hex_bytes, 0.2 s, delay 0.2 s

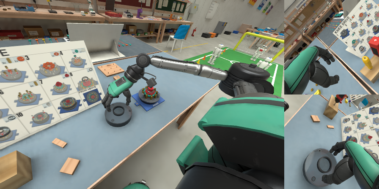R -57 357 310, 0 100 0, -90 0 -44, 69, tips 15 5 125, 24 89 125, 6 89 126, -10 40 66, -21 39 60. L -469 111 -82, -6 98 17, 35 18 -92, 40, tips 15 -19 125, 23 -75 126, 6 -74 125, -10 -41 66, -21 -39 60. Base. Head -42 33. Camera 1231, 9 66 74, 99 -14 0

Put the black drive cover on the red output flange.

80D81086480080080047680080080080080080080080080080080080080080080080080080080080080094F800800800800800800800800800800800800800800800800800800800800
